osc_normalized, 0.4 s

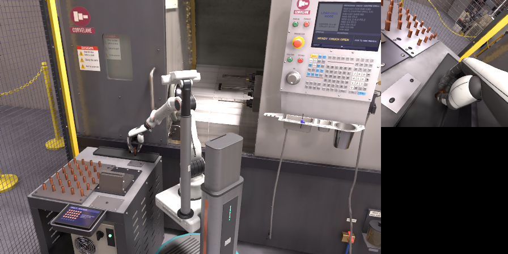R 602 48 898, 7 5 -100, 76 65 8, 8, tips 21 52 177, 34 81 178, 9 81 179, -14 57 94, -30 55 84. Base. Camera -1005 972 1863, 68 -61 -40, -66 -75 1

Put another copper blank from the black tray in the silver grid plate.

[-0.002, 0.002, 0.042, 0.000, 0.000, 0.000, 1.00, 0.006, 0.048, -0.010, -0.001, -0.034, -0.009, -0.006, -0.028, -0.007, 0.001, -0.003, -0.035, 0.003, 0.007, -0.038, 0.000, 0.000, 0.000]
